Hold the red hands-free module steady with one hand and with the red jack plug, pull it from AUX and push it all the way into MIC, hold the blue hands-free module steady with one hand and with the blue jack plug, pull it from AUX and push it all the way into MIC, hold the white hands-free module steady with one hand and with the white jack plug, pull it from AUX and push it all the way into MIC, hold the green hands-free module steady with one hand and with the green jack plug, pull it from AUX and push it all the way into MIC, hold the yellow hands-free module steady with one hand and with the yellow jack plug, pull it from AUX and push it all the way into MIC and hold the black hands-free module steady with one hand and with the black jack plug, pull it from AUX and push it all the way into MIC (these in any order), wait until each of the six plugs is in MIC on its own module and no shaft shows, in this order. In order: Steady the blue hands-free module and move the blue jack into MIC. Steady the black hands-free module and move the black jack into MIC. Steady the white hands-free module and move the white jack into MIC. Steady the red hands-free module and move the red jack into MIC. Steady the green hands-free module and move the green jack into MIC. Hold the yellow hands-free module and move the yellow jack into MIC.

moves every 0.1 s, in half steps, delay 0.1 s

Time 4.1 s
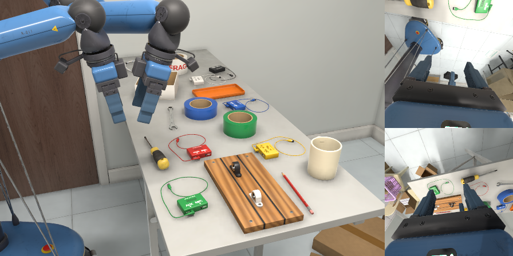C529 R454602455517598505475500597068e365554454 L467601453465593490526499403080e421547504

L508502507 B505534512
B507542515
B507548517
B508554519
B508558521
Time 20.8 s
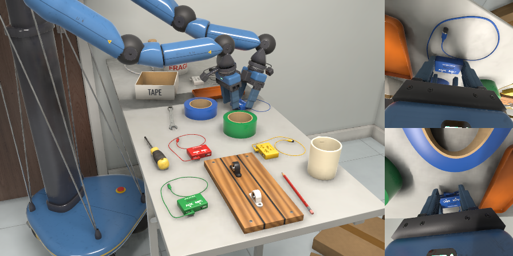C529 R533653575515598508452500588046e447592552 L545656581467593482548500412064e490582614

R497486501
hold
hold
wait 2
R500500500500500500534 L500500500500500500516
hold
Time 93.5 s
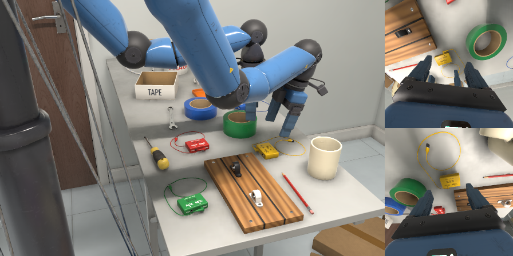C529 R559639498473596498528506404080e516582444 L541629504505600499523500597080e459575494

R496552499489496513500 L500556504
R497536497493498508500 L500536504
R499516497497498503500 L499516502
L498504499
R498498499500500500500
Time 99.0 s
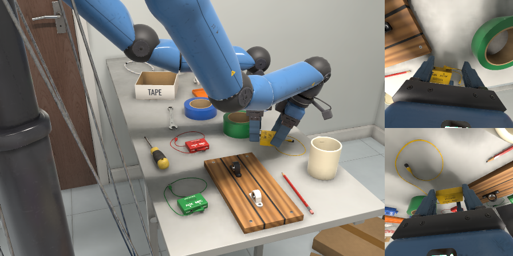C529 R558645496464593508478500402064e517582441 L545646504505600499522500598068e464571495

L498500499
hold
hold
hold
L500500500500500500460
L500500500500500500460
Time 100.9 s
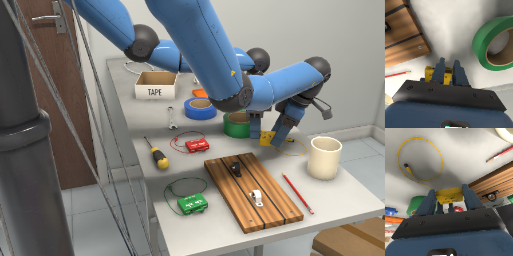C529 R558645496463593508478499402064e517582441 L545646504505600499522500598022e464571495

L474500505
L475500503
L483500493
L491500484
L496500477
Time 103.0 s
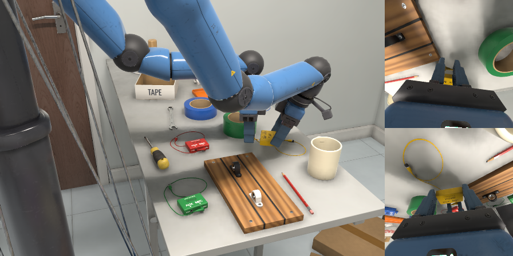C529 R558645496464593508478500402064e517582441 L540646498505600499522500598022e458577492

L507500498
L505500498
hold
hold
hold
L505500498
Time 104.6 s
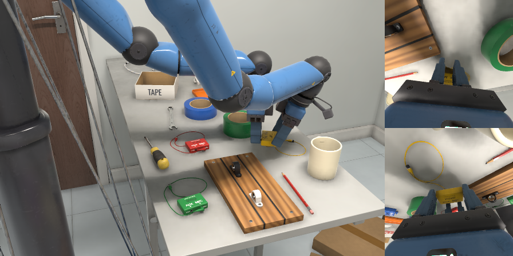C529 R558645496465593508478500402064e517582441 L544647498505600499522500598022e463572492

hold
L498500499
hold
hold
hold
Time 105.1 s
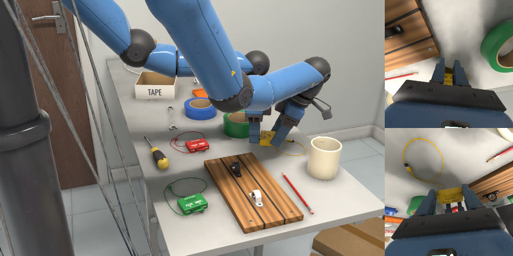C529 R558645496464593508478500402064e517582441 L543646498505600499522500598022e462573492

L498500499500500500524
hold
hold
hold
hold
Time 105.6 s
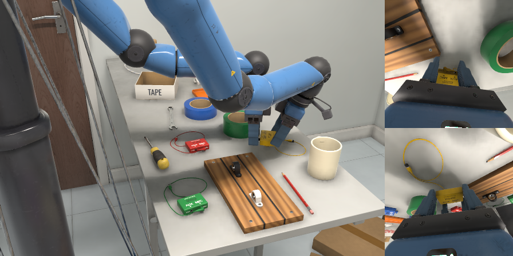C529 R558645496464593508478500402064e517582441 L543647498505600499522500598046e462574492

hold
L499498502
hold
L499496502
L499494502
L499488504
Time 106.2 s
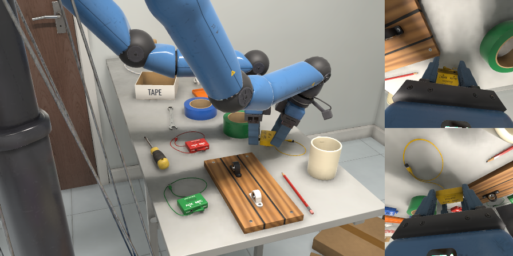C529 R558645496464593508478500403064e517582441 L543646498505600499522500598046e461574492

L498480506
L498474506
L497474503
L497480501
hold
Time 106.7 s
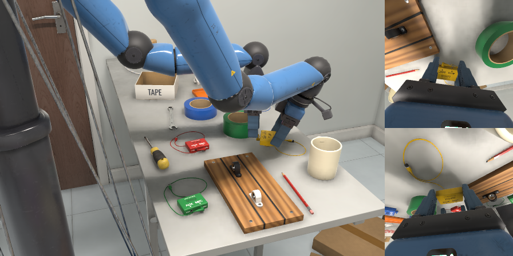C529 R558645496464593508478500402064e517582441 L542640499505600499522500598046e460575492

hold
hold
hold
R499498502500492500500 L499498504
R499498502500482500500 L497498507
R500500504500474500500 L497500507
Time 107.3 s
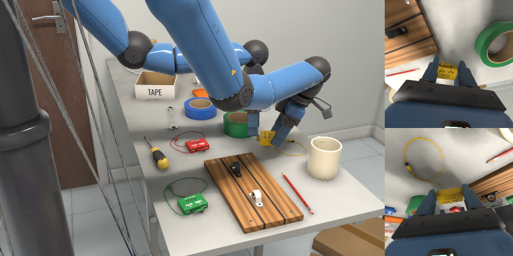C529 R558644496463593506482500402064e518582441 L542640500505600499522500598046e460575492

R500500504500468500500 L499500508
R500498506500464500500 L499500508
R500500506500460500500 L496500509
R500510506500460500500 L496500509
R498522506500464500500 L496498511
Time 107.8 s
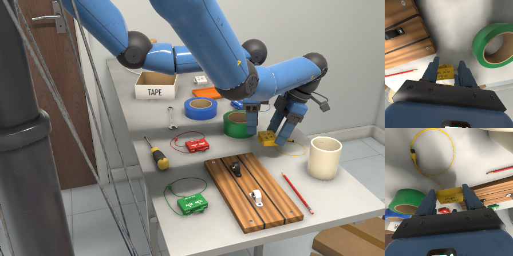C529 R558645498463593494516500401064e521578447 L541640502505600499522500598046e459575493

R499536504500476500500 L496498509
R499544502 L497500507
R500536500 L498500506
R500522500
R501512498
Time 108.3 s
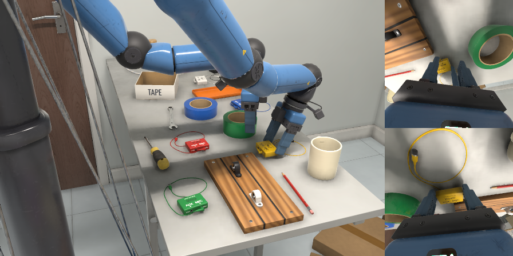C529 R558654498464593489530500404064e524573453 L541640504505600499522500598046e459576494

R500506500 L500498500
hold
R500502500
hold
hold
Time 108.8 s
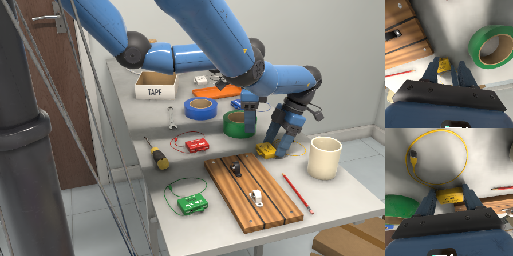C529 R558655498464593489529500404064e525572453 L541640504505600499522500598046e459576494

R500502500501500498516
hold
hold
hold
hold
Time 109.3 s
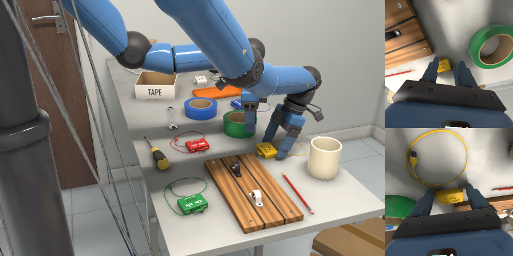C529 R558656498465593489530500404080e524573453 L541640504505600499522500598046e459576494

hold
R500488500 L500488500
R498466499 L500466500
R498442499 L498442499
R499420497 L496420499
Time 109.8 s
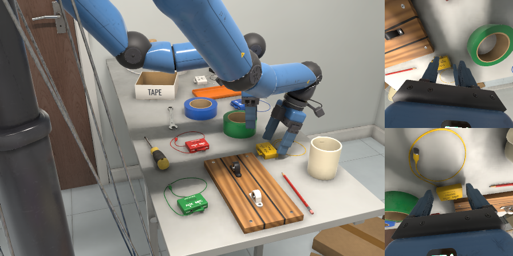C529 R558651498465593489529500404080e523574452 L541635505505600499522500598046e459576494

R499412497506502496500 L493412495
R499418497514504486500 L488416491
R498428493521506480500 L482426486501500498500
R490452477520504482500 L465454474500500494500
R480478462515504484500 L450482463500500494500
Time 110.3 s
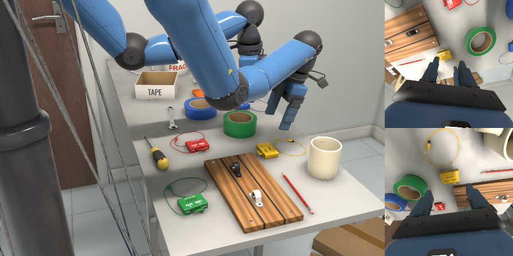C529 R558630497476597502527508404080e515582444 L538613502507600499522499598046e458576494

R483496466512504485500 L455496467500500496500
R489502479511502489500 L467500479501500496500
R495502490507502494500 L485502490501500498500
hold
hold
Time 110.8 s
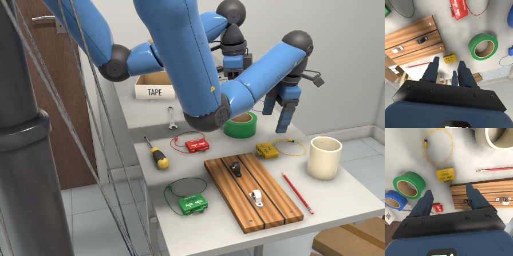C529 R554628490486598511526515404080e505589433 L529612496512599500522498598046e448583490

L500500500
hold
hold
hold
hold
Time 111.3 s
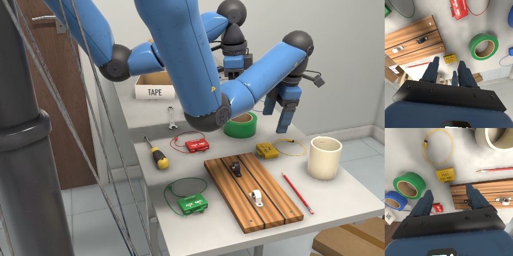C529 R555629491486598511525515404080e505589432 L529612496511599500522498598046e448583490

hold
hold
hold
hold
hold
hold
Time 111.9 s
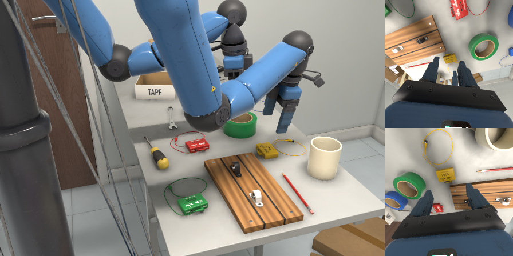C529 R555629491486598511525515404080e505589432 L529612496511599500522498598046e448583490

hold
hold
hold
hold
hold
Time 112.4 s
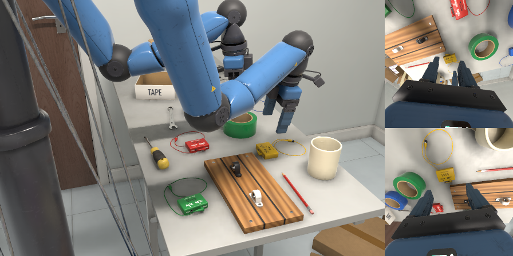C529 R555629491486598511525515404080e505589432 L529612496511599500522498598046e448583490

done
